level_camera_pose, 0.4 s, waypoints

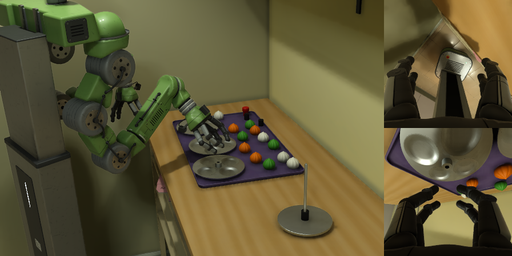R 51 714 1573, 62 73 -30, 43 0 90, 34, tips 18 -25 147, 18 25 147, -18 25 147, -18 -25 147. L -304 761 1958, 0 100 0, 83 0 -56, 126, tips 18 74 147, 18 -74 147, -18 -74 147, -18 74 147. Base. Camera 1663, -2 38 92, 100 6 0
R513679643562573470543500590034t500500500i500500500m500500500r500500500 L424690739500600500583500444126t500500500i500500500m500500500r500500500 B500500500

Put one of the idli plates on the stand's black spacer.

R513692643562573470544500590033t500500499i500500499
